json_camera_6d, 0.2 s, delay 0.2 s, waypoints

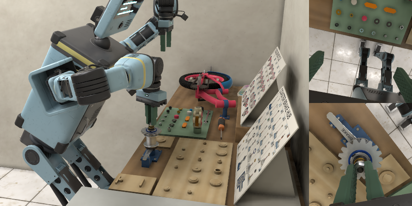R -12 67 1326, 0 95 32, -74 -21 64, 14. L 53 -260 1644, 1 95 32, -25 31 -92, 110. Base. Camera 627, -1 -95 -32
{"right": {"position": [-0.012, 0.067, 1.326], "rotation": [-0.669, 0.239, -0.703, -0.743, -0.210, 0.636], "gripper": 0.014}, "left": {"position": [0.053, -0.260, 1.644], "rotation": [0.969, 0.071, -0.237, -0.247, 0.308, -0.919], "gripper": 0.110}, "base": [0.000, 0.000, 0.000]}

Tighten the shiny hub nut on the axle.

{"right": {"position": [-0.011, 0.068, 1.326], "rotation": [-0.682, 0.234, -0.692, -0.731, -0.215, 0.647], "gripper": 0.024}, "left": {"position": [0.053, -0.260, 1.643], "rotation": [0.969, 0.071, -0.237, -0.247, 0.308, -0.919], "gripper": 0.110}, "base": [0.000, 0.000, 0.000]}
